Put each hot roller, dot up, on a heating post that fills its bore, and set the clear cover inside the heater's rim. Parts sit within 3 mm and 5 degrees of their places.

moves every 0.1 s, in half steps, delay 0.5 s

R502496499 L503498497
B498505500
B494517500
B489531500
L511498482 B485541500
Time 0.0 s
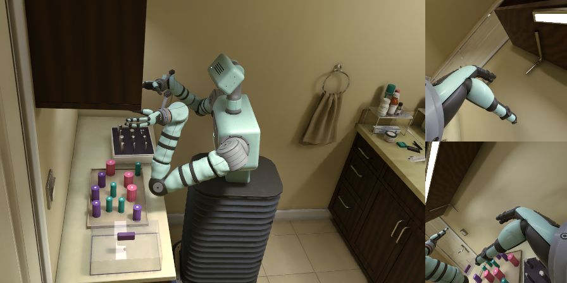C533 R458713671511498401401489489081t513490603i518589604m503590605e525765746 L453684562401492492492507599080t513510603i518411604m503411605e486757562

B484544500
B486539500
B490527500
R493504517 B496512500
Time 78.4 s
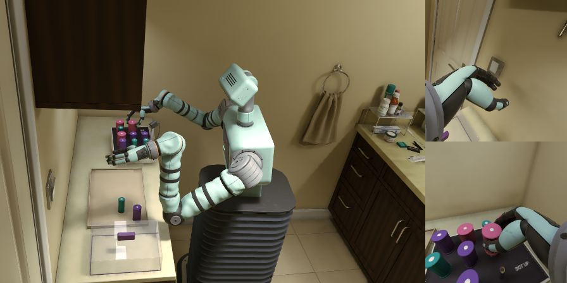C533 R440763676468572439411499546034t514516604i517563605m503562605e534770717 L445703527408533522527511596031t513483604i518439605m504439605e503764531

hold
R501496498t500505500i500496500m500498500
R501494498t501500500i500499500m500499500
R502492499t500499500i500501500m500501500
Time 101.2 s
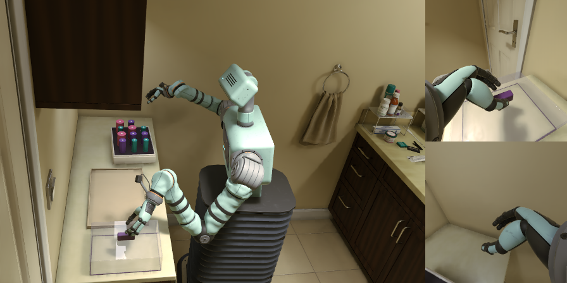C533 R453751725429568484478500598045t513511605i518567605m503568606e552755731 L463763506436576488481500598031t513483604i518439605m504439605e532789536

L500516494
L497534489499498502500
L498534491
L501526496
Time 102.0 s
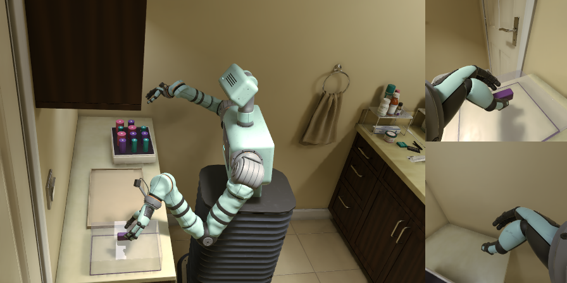C533 R453751725429568484478500598045t513511605i518567605m503568606e552755731 L462767505436575487480500598031t513483604i518439605m504439605e535790533

Lt500495500i500505500m500505500
hold
Lt500495500i500505500m500505500
Lt500496500i500505500m500505500
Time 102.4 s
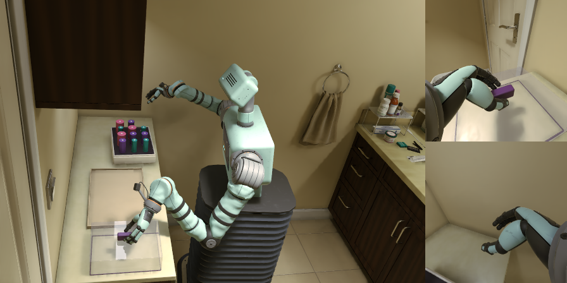C533 R453751725429568484478500598045t513511605i518567605m503568606e552755731 L463770505435575487480500598031t513483604i518439605m504439605e539791532

Lt500496500i500505500m500505500
Lt500496500i500505500m500505500
Lt500496500i500505500m500503500
Lt500499499i500502499m500501499
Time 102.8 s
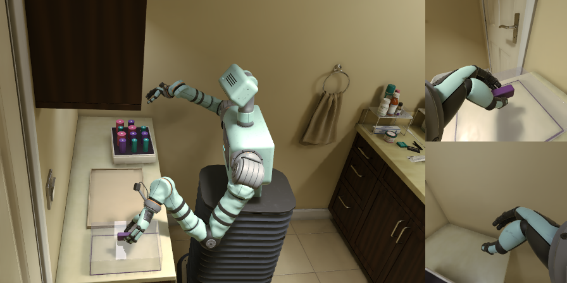C533 R453751725429568484478500598045t513511605i518567605m503568606e552755731 L463770505435575487480500598022t513478604i518443605m504443605e539791532

L500498500t500494498i500504498m500502499
Lt501488496i499507497m500504498
L502488499t501487496i499508497
L502468499m500505498e479492502
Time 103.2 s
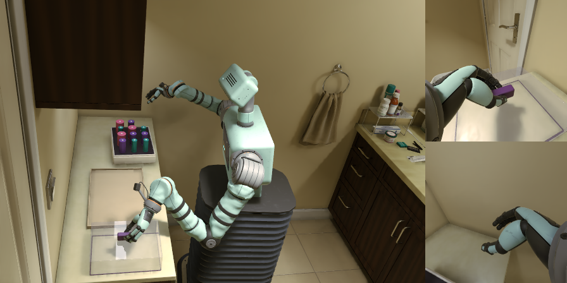C533 R453751725429568484478500598045t513511605i518567605m503568606e552755731 L463770505435575487480500598015t513475605i518447606m504447606e539791532

L502444499e458484511
L502420499e435474524
L502404499500502500500e420462528
L502394501500508500500e412450528
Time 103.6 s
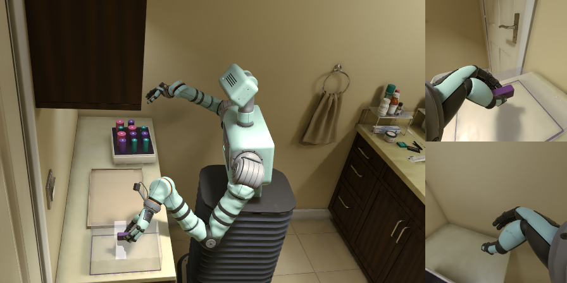C533 R453751725429568484478500598045t513511605i518567605m503568606e552755731 L462770505436575487480500598014t513474604i517448605m503448605e538791532

L501390502498512499500e407438529
L503388505498514501500
L500400525498516501500
L496422555498518501500
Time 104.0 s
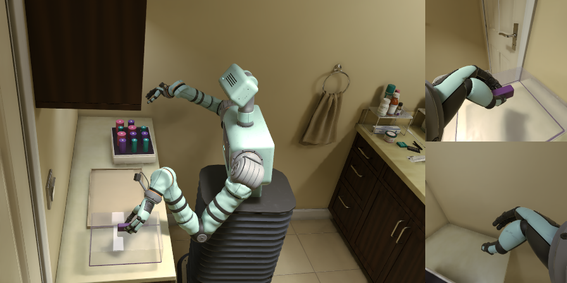C533 R453751725429568484478500598045t513511605i518567605m503568606e552755731 L462757505435575487481500598013t512474604i517448605m503448605e529787535

L493450581498520501500
L490476597498522499500
L489492603500524500500
L488498605499526502500e518504557
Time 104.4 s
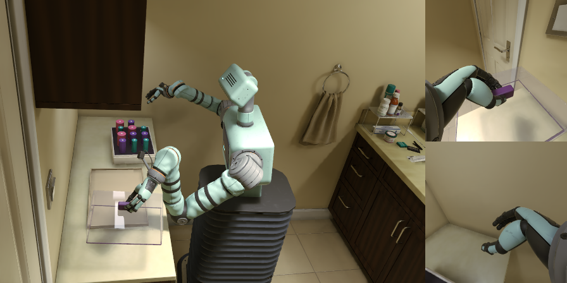C533 R452751725429568484478500598045t513511605i518567605m503568606e552755731 L462731508434575494492501600013t512474604i517448605m503448605e505769546

L488498605499528502500e520506547
L490498582500524500500
L497496541
hold
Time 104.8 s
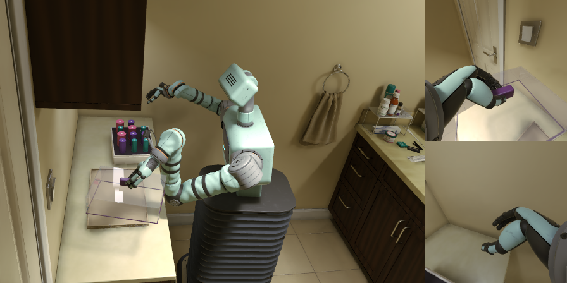C533 R453751725429568484478500598045t513511605i518567605m503568606e552755731 L460724529434575504509502600013t512474604i517448605m503448605e503764561

hold
L503498497
hold
hold
